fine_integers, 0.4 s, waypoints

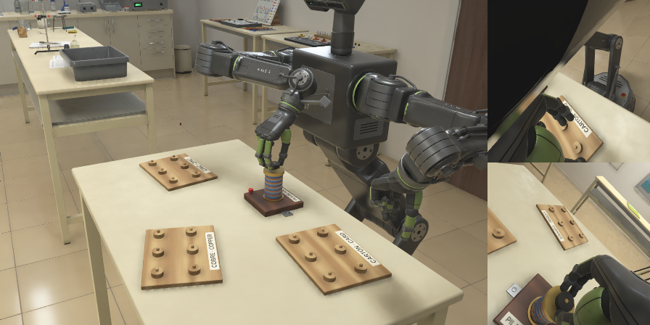R 304 116 120, 1 0 -100, 98 18 1, 25, tips 15 25 125, 24 65 125, 6 65 125, -10 43 56, -22 42 51. L 265 518 136, 0 0 -100, 35 94 0, 55, tips 15 -12 124, 24 -81 125, 7 -82 126, -9 -40 66, -21 -39 59. Base. Camera 907 1089 605, -43 -81 -39, -89 46 0
30362,11642,11995,20115,24089,91,2472,1520,2541,12454,2413,6515,12486,606,6511,12501,-1002,4262,5584,-2185,4178,5104,26533,51816,13555,5564,30907,-54,5494,1508,-1186,12440,2351,-8136,12548,679,-8223,12563,-945,-4026,6573,-2095,-3938,5932,0,0,0

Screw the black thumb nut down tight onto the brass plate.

30386,11502,11989,8853,30101,21,3652,1502,2024,12405,2420,7163,12489,607,7271,12506,-1000,4046,6055,-2088,3966,5523,26570,51681,13611,5565,30913,-45,5524,1517,-1120,12442,2346,-8134,12546,674,-8262,12558,-948,-4030,6522,-2162,-3940,5965,5,-3,-1
